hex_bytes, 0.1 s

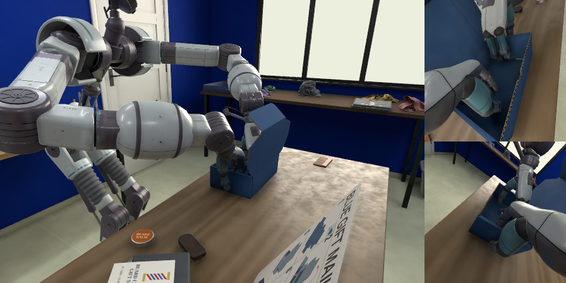R 64 429 811, 3 100 3, 55 -4 84, 25, tips 22 38 152, 30 83 154, 6 84 154. L 147 434 954, -4 99 14, -22 -15 97, 30, tips 22 -33 153, 30 -84 155, 5 -83 155. Base. Camera 461, 0 33 94, 100 -1 0

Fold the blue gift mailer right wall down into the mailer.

80080080078C7FF7F4EDB80080E8018007F4808800800800800800800800800800B1A8008008007FE8047F3800800800800800800
